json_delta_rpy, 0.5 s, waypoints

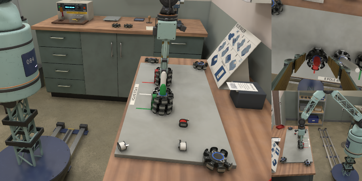R 814 7 939, 0 0 -100, 1 -100 0, 95. Base. Camera 807 -1071 1384, -10 88 -46, 99 12 1

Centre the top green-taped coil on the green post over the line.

{"arm": {"position": {"x": -0.1, "y": 0.0, "z": 19.1}, "rotation": {"roll": -0.2, "pitch": -0.2, "yaw": -0.3}}, "base": {"forward": 0.1, "left": 0.1, "turn_left": 0.0}}
